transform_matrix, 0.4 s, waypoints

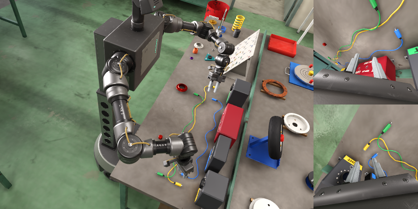R 531 -395 141, 16 3 -99, -80 59 -11, 37. L 513 250 151, 6 -49 -87, 81 54 -25, 38. Base. Camera 518 -983 1255, -19 63 -75, 91 40 11
right matrix: -0.581 -0.798 0.160 0.531 -0.805 0.592 0.025 -0.395 -0.115 -0.114 -0.987 0.141; gripper: 0.037
left matrix: -0.590 0.806 0.055 0.513 0.686 0.536 -0.493 0.250 -0.427 -0.253 -0.868 0.151; gripper: 0.038
base: 0.000 0.000 0.000

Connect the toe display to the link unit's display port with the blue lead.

right matrix: -0.938 -0.329 -0.111 0.546 -0.332 0.943 0.008 -0.357 0.102 0.044 -0.994 0.095
left matrix: -0.949 0.309 -0.057 0.541 0.314 0.933 -0.178 0.297 -0.002 -0.187 -0.982 0.101
